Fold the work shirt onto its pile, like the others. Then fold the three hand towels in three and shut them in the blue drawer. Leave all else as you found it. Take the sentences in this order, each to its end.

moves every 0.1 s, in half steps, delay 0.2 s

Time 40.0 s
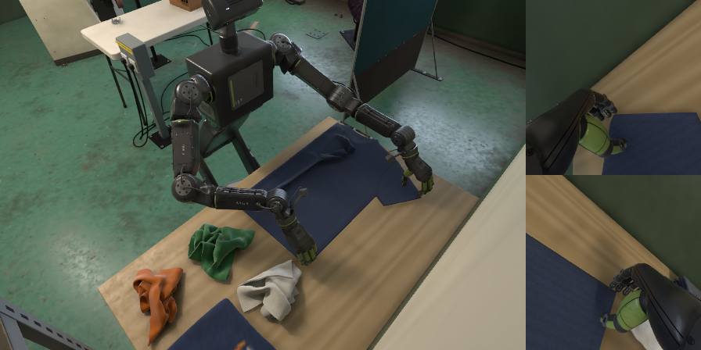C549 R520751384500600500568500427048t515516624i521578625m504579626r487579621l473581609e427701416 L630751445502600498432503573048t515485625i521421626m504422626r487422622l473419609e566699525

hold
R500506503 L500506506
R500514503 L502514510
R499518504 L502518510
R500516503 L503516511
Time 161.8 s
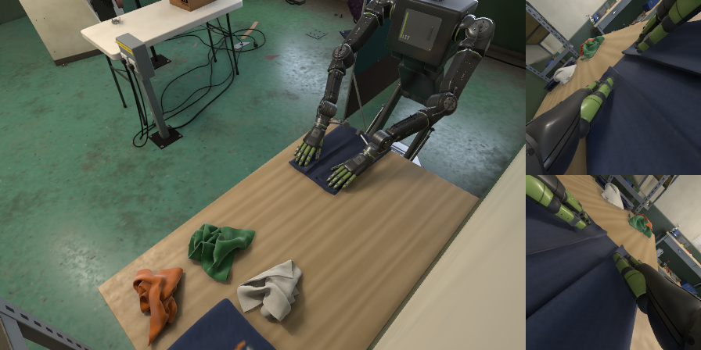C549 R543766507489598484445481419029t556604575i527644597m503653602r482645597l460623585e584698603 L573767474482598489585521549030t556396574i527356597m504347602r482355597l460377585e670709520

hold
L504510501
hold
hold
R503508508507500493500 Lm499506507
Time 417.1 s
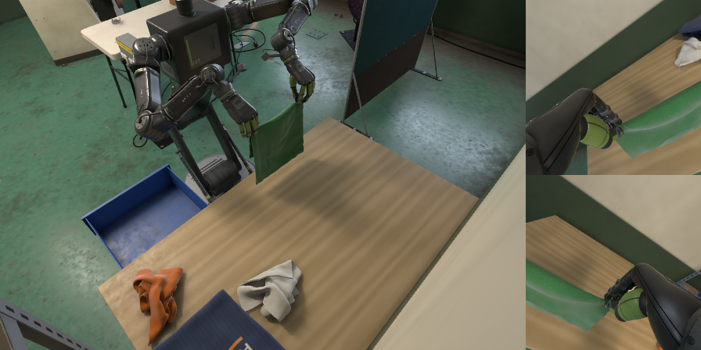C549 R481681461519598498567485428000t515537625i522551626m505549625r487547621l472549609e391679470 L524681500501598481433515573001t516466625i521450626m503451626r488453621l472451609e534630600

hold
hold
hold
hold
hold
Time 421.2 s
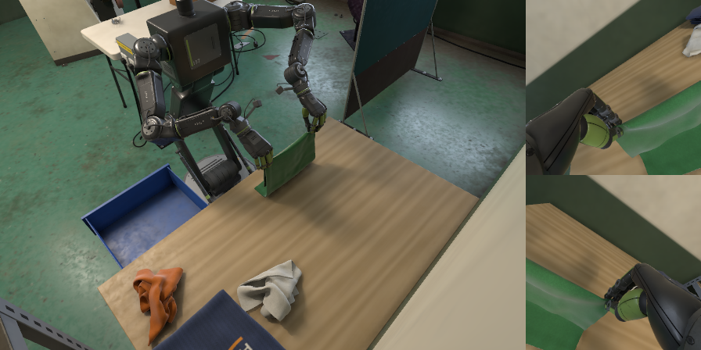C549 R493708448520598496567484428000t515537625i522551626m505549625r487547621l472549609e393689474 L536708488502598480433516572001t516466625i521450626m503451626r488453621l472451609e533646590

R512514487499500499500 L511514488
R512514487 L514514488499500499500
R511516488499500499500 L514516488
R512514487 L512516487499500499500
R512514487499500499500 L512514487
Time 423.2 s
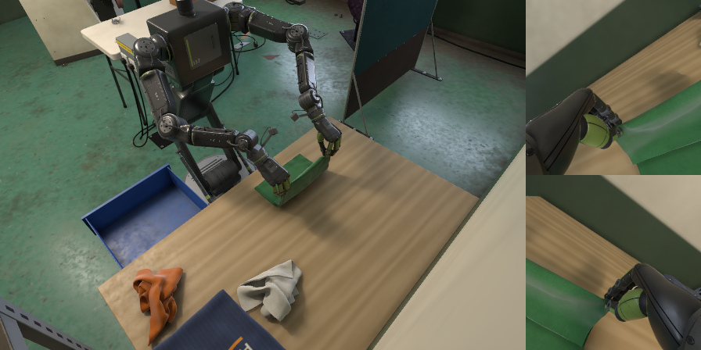C549 R507726433523597492567479429000t515537625i522551626m505549625r487547621l472549609e406689479 L550726472506597476434521572001t516466625i521450626m503450626r488453621l472451609e526659575

hold
hold
hold
hold
L496498504
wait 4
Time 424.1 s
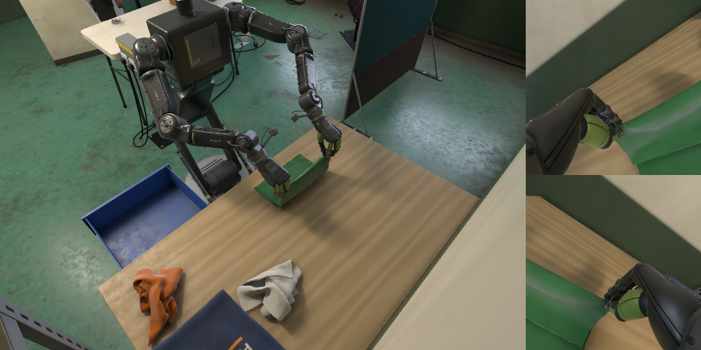C549 R507726433523597492567478429000t515537625i522551626m505549625r487547621l472549609e406689479 L550727472506597476433522571001t516466625i521450626m503450626r488453621l472451609e526659575

R500496500 L500496500
R503496497499500499500 L503494497
R507494496 L505492494499502499500
R508492494498502496500 L508492494497502497500
R510490493 L508492494
R508492491497500497500 L508492494497500497500
R507492493 L505492494
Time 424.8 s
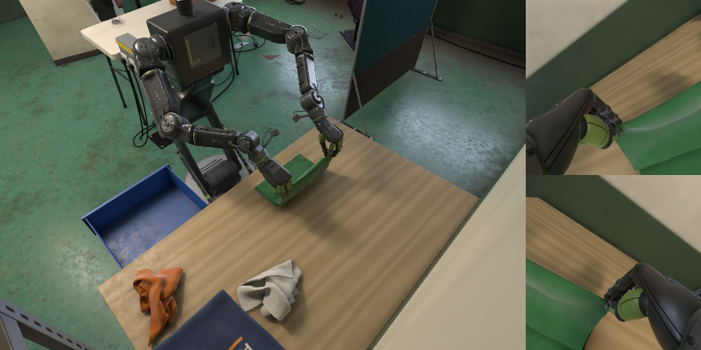C549 R509726431524597491566477428000t515537625i522551626m505549625r487547621l472549609e408689480 L552726471506597475434523572001t516466625i521450626m503450626r488453621l472451609e525660574

R503496497499500499500 L504496496
R500496500
hold
hold
L499496504
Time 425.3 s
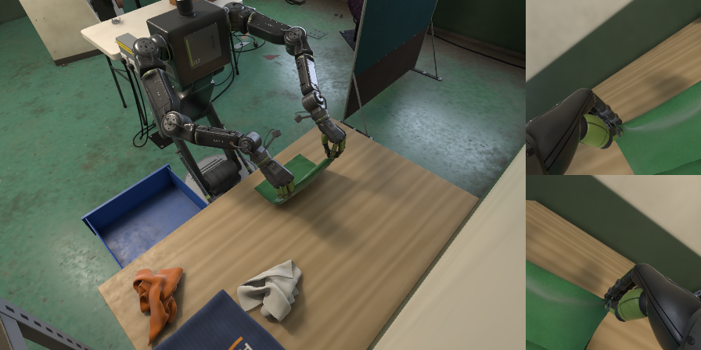C549 R511725429526596490566475429000t515537625i522551626m505549625r487547621l472549609e410688480 L554725469507596474434524572001t516466625i521450626m503450626r488453621l472451609e524660572

hold
hold
R499496504
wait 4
R495498506 L493500507
R490500507 L490502510499500499500
R486504512499500499500 L486504515
R485504516 L484504518497500497500
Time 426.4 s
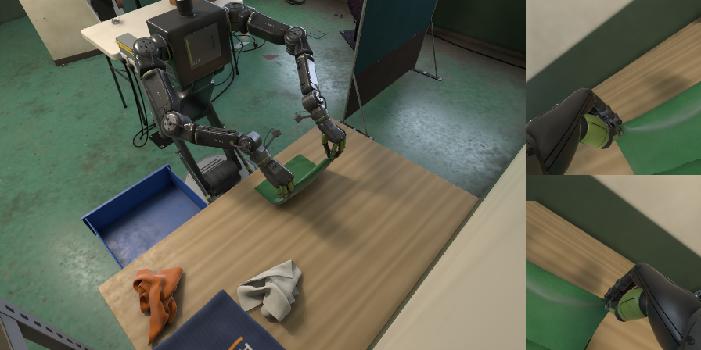C549 R511725430526596490566475429000t515537625i522551626m505549625r487547621l472549609e410688480 L553725469508596474434524571001t516466625i521450626m503450626r488453621l472451609e524660573

R481502518496500499500 L481502520
R479498519 L479500522497498497500e509498514
R481496520497500497500 L480498522
R481496520 L481496520499500499500
R481498520499500499500 L481496520497500497500
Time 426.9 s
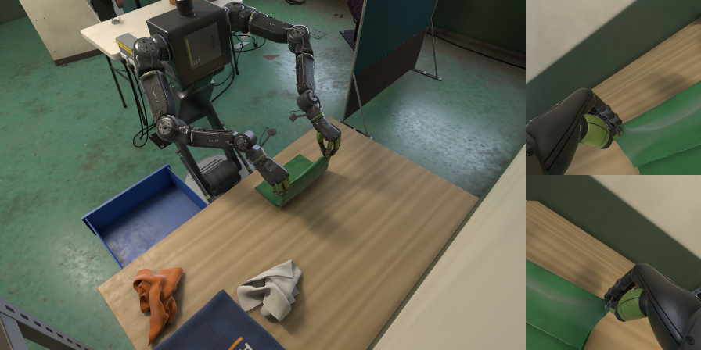C549 R507726433527596488565473429000t515537625i522551626m505549625r487547621l472549609e404692480 L550726473510596472434527570001t516466625i521450626m503450626r488453621l472451609e527660577

R481498520497500497500 L479498522
R481498520 L480500522497500497500
R480500522497500497500 L481500520497500497500
R481500520496500496500 L481500520496502499500
R481502520496500496500 L481502520494502497500
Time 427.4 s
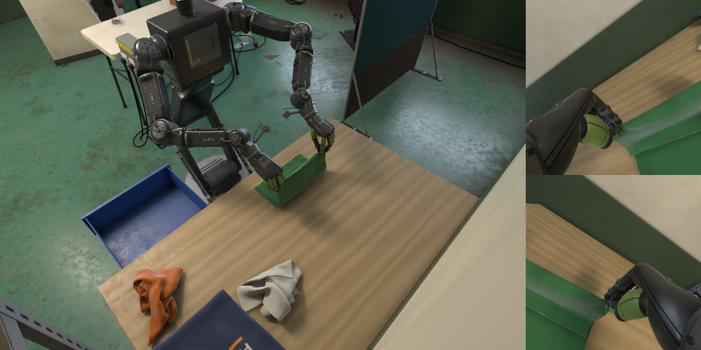C549 R502726438529595486565470430000t515537625i522551626m505549625r487547621l472549609e397696480 L545726478512595470435530570001t516465625i521449626m503450626r488453621l472451609e530661583

R481504520497500497500 L479504522496500496500
R482506522497498497500 L481506520496500496500e503506508
R482506519496500496500 L482506519496500496500e503506511
R482508519494500495500 L484508520496500496500
R482510519494500495500 L482510519496500496500
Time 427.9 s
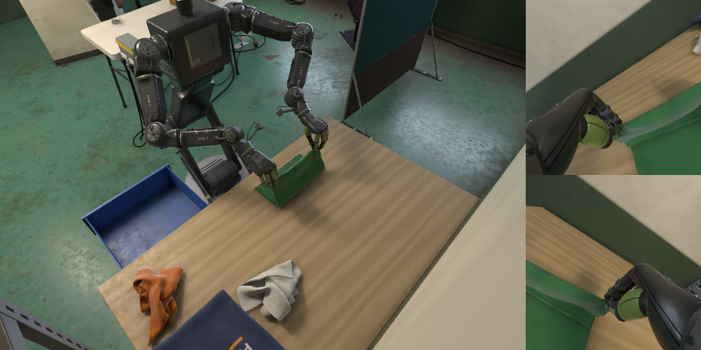C549 R497727443532593483564466431000t515538625i522551626m505549625r487547621l472549609e390700481 L540727483515593466436535569001t516465625i521449626m503450626r488453621l472451609e532663588

R482512519494500495500e478512506 L482512519494500495500
R484512518494500495500 L482512519494500495500
R484514518494500495500 L482514519494500495500
R484514518494500495500 L485512516494500495500
R484514518494500495500 L485514516494500495500
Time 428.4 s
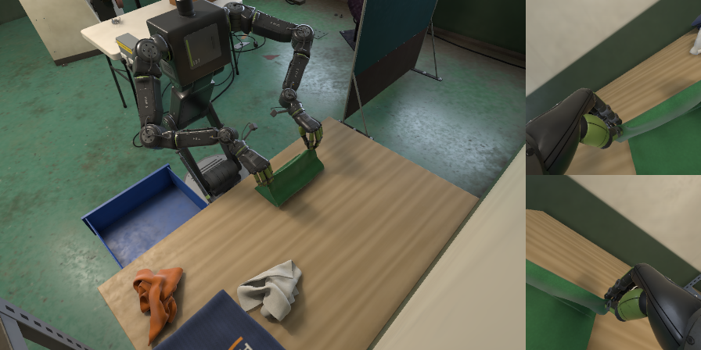C549 R493730448537590478562459433000t515538625i522551626m505550625r487547621l472549609e383704484 L536731488519590462438541567001t516465625i521449626m503450626r488453621l472451609e533668592

R485514516494500495500 L485514516494500495500
R485516516494500495500 L486518517494500495500e496518504
R486516515494500495500 L485518516494500495500
R486518515494500495500 L485518516494500495500
R486520515494500495500 L486518515494500495500
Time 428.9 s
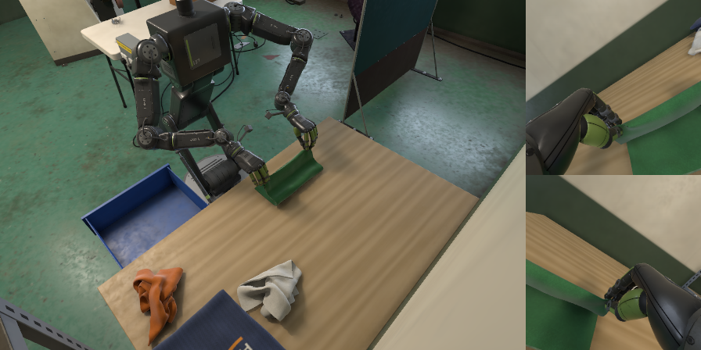C549 R489735452541587474560452435000t516538625i522551626m505550625r487547621l472549609e377709488 L532735492523587457440548564001t516465624i521449626m503450626r488453621l472451609e532673595

R486518515494500495500 L486518515494500495500
R486518515494500495500 L486518515494500495500
R488518513494500495500 L488518513494500495500
R488520513494500495500 L488520513494500495500
R488520513493500493500 L488520513493500493500
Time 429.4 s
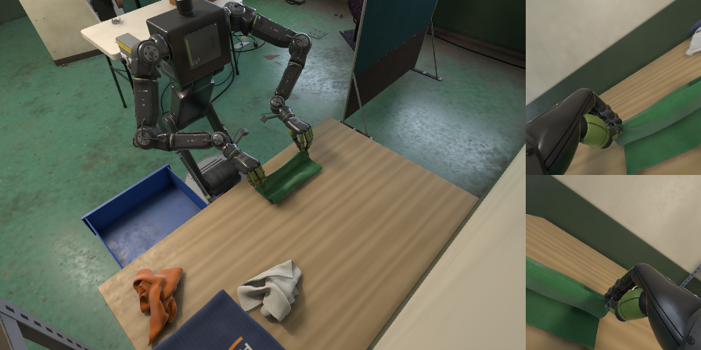C549 R486740455545584469557446438000t516538625i522551626m505550626r487547621l472549609e373714494 L529740495527584452443554562000t516465624i521449626m503450627r488453621l472451609e531679597

R488520513493500493500 L489520515493500493500e492520500
R489520512494500495500 L489520512493500493500e491518497
R490518510494500495500 L490518510494500495500
R490518510494500495500 L490520510496500496500
R492516509496500496500 L492514509496500496500
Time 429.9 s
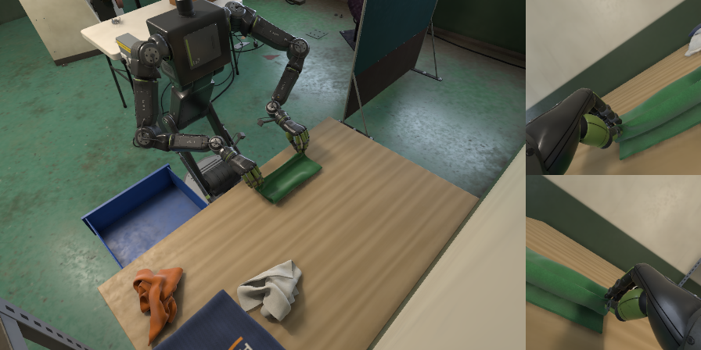C549 R483746458550579465554440442000t516538625i522551626m505550626r487547621l472549609e370719502 L526746498532579447446561558000t516465624i521449626m503450627r488453621l472451609e529685597

R493510507496500499500 L493510507496500496500
R496504504
R497500503499500499500e500500500
Re501498496
L499498501
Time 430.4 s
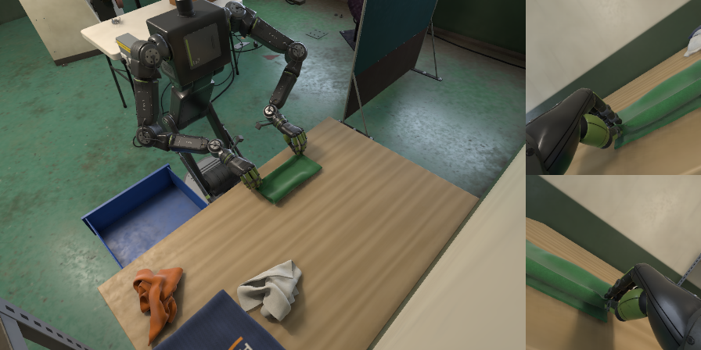C549 R482750460552576462553436444000t516538625i522551626m505550626r487547621l472549609e368722507 L525750500535576445448565556000t516465624i521449626m503450627r488453621l472451609e527689598

hold
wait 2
R500498500
hold
hold
R500496500
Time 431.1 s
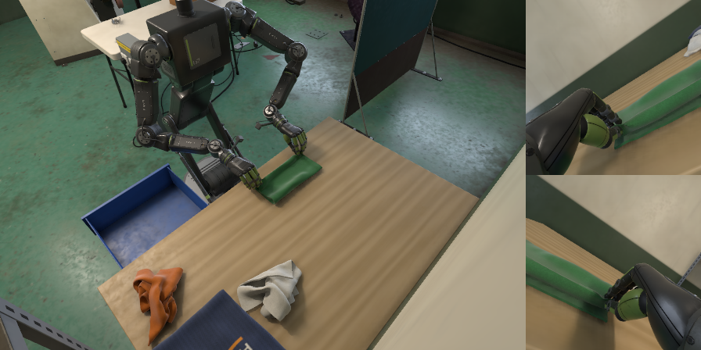C549 R482750460552576461552436444000t516538625i522551626m505550626r487547621l472549609e368722507 L525750500535576445448565556000t516465624i521449626m503450627r488453621l472451609e527689598

hold
R499498501
hold
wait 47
R499502501499502499500 L499502501499500499500
R497506503497502497500 L497506503497500497500
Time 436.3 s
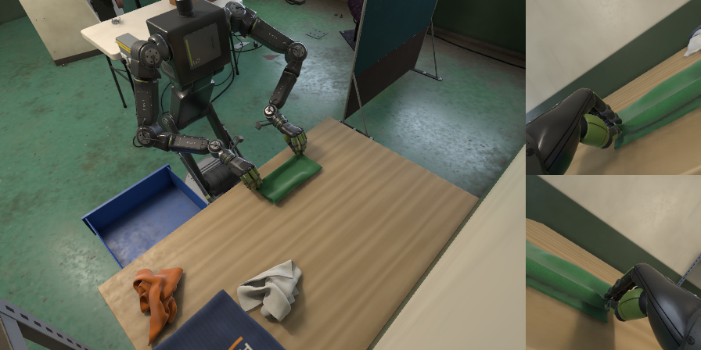C549 R482750460552576461552436444000t516538625i522551626m505550626r487547621l472549609e368722507 L525750500535576445448565556000t516465624i521449626m503450627r488453621l472451609e527689598

R495510506494500495500 L496510504494498495500
R493512507493500493500 L497512506493498493500
R493514510493500493500 L495514509493500493500
R490512510491500492500 L490514510493500493500
R488510513493500493500 L489510512493500493500
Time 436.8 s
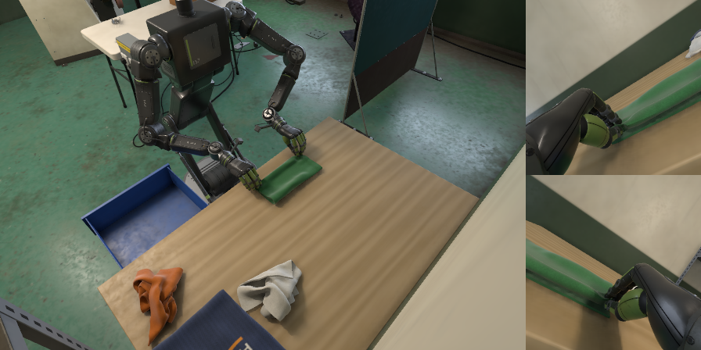C549 R481752461555572458549431447000t515538625i522551626m505550626r487547621l472549609e369724512 L524752500538572442451569553000t516465624i521449626m503450627r488453621l472451609e525692598

R486508515494500495500 L488506513494500495500
R486504515496500496500 L486504515496500496500e496506499
R486500515497500497500 L486502515497500497500m502513493
R486500515497500497500 L486498515
R486498515 L485500516499500499500
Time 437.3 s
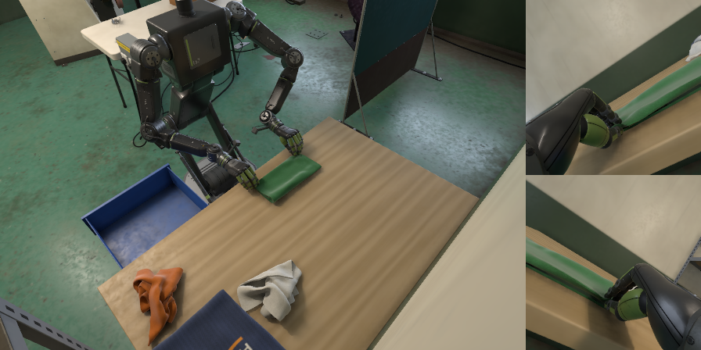C549 R478754464559567454546426450000t516538625i522551626m505550626r487547621l472549609e367727521 L521754503541567438454574549000t516464624i521448626m503450627r488453621l472451609e523695598

R486498515499500499500 L485500516497500497500
R486498515497500497500 L485500516
R485500516 L486498515499500499500
R485500516499500499500 L485498516499500499500
R485498516499500499500 L485500516497500497500
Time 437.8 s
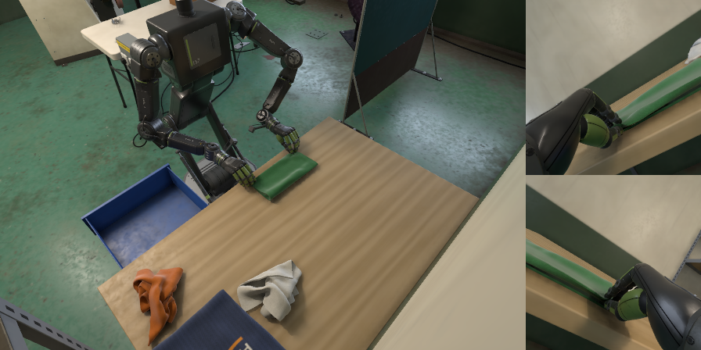C549 R475754468560565453544424452000t516538624i522551626m505550626r487547621l472549609e364728524 L518754507542565437455576548000t516464624i521448626m502450627r488453621l472451609e522697600

R486498515499500499500 L486500515
R489498512499500499500 L489498512499500499500
R492498509499500499500 L492498509
R495500506
hold
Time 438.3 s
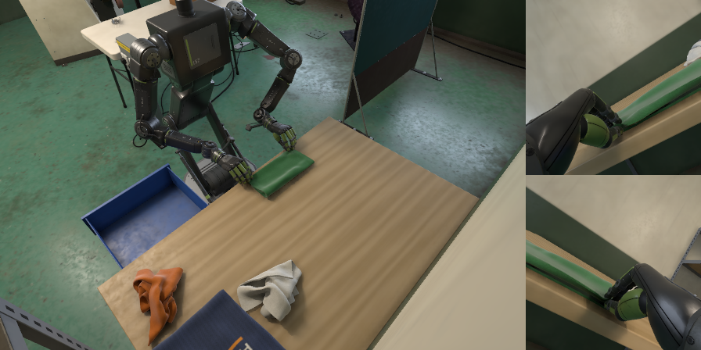C549 R472754471560564452544423453000t516538624i522551626m505550626r487547621l472549609e360727526 L515754511543563436456577547000t516464624i521448626m502450627r488453621l472451609e522699602

hold
hold
R496498504499500499500 L496498504499500499500
R493498507 L492500509e500500497
R489498512497500497500 L489500512499500499500
R488498513497500497500 L488498513497500497500
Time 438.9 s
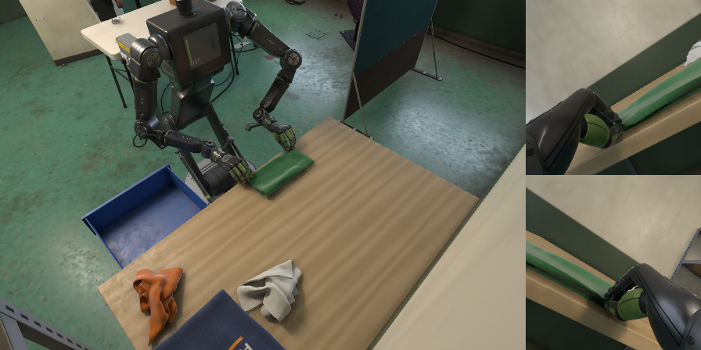C549 R471754472561563452543423453000t516538624i522551626m505550626r487547621l472549609e359727527 L514754511544563436457577546000t516464624i521448626m502450627r488453621l472451609e522699602

R485500516497500497500 L485500516496500496500
R485500516496500496500 L484500518
R485500516496500496500 L484500518497500497500
R485500516497500497500 L484500518496500496500
R485500519497500497500 L484500518496500496500
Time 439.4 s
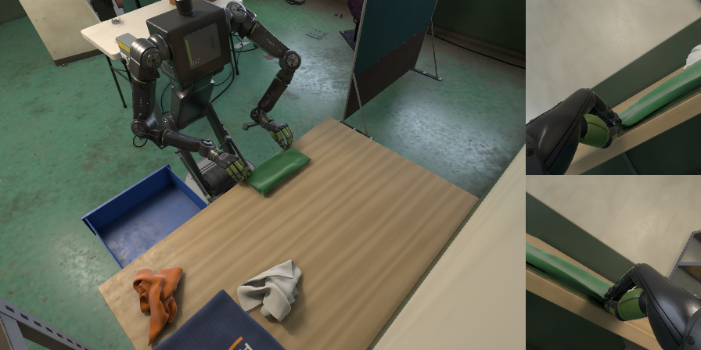C549 R468755475562560450541420456000t516538624i522552626m505550626r487547621l472549609e356726527 L511755515545560434458579544000t516464624i521448626m502450627r488453621l472451609e521700603

R484500518496500496500 L484500518496500496500
R484500518496498496500 L484500518497500497500
R485498516496498496500 L485500516497500497500e494504500
R485498516496500496500 L488500516497500497500e494504497
R486500515497500497500 L486500515496500496500
